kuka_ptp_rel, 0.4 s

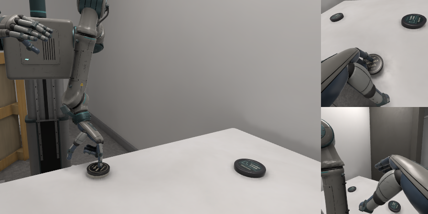R joints 148 65 39 137 71 -5 -99, 416 14 429, -3 83 -56, 78 37 50, 93, tips 15 -10 122, 21 103 119, 4 105 123, -13 105 119, -28 101 98. L joints 122 -4 16 123 37 46 19, 454 123 41, 25 -35 -90, -48 -85 20, 62, tips 15 8 122, 19 -102 119, 7 -36 87, -9 -31 78, -18 -32 70. Torso joints 815. Camera 1262 39 465, -88 38 -27, 39 92 5

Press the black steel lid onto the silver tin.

R: PTP_REL {A1 0.52, A2 0.30, A3 -0.30, A4 0.37, A5 -0.15, A6 0.14, A7 0.07}
L: PTP_REL {A1 1.95, A2 0.24, A3 0.19, A4 1.14, A5 1.15, A6 -0.57, A7 -0.71}
L: GRIP(64.5)
L: SET_thumb({thumb_x -0.2, thumb_y 2.5, thumb_z -0.1})
L: SET_index({index_x -1.7, index_y 0.2, index_z -0.8})
